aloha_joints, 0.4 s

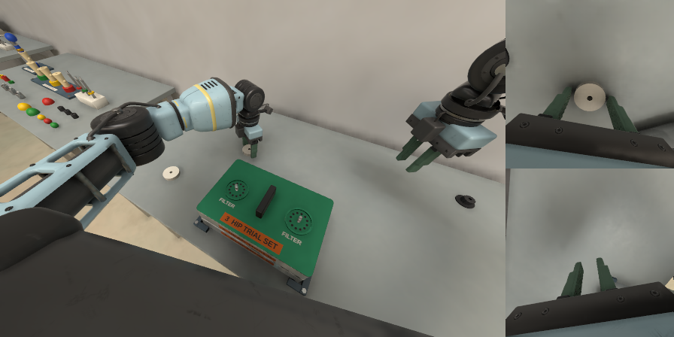R joints 121 47 -80 96 -88 102 -61, 536 -270 993, 0 -2 -100, -94 -34 0, 26. L joints 108 17 -84 57 80 -87 -11, 642 146 836, -1 1 -100, -77 -64 0, 66. Torso joints 391. Base. Camera 193 19 1289, 61 15 -78, 25 -97 0
[1.879, 0.289, -1.472, 0.987, 1.401, -1.525, -0.186, 0.60, 2.109, 0.818, -1.405, 1.667, -1.532, 1.779, -1.065, 0.24, 0.391, 0.000, 0.000, 0.000]

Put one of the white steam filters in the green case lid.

[1.879, 0.289, -1.472, 0.987, 1.400, -1.524, -0.186, 0.46, 2.109, 0.819, -1.405, 1.667, -1.532, 1.778, -1.065, 0.24, 0.391, 0.000, 0.000, 0.000]
